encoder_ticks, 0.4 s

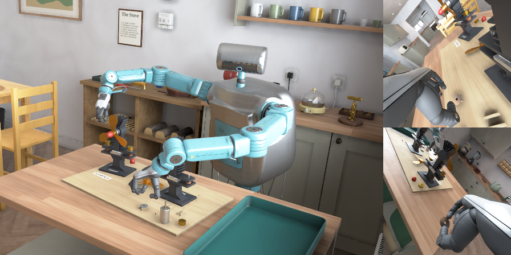R joints 125 70 -114 75 125 -61 -49, 570 -440 132, 0 0 -100, 71 71 0, 12, tips 17 28 107, 18 65 108, 6 44 68. L joints 99 33 -91 55 113 -55 -42, 685 209 54, 0 0 -100, -57 82 0, 22, tips 17 -21 107, 17 -73 107, 6 -44 74. Torso joints 199. Base. Camera 1312 1338 707, -55 -78 -29, -83 56 7
3469,2840,746,2904,3468,1352,1496,12,17,28,107,18,65,108,6,44,68,3173,2425,1007,2675,3332,1426,1574,22,17,-21,107,17,-73,107,6,-44,74,199,0,0,2048

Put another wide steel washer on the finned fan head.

3468,2839,746,2903,3469,1352,1495,9,17,29,106,18,62,107,6,44,68,3156,2415,1012,2658,3332,1432,1561,22,17,-21,106,17,-73,107,6,-44,74,199,0,0,2048
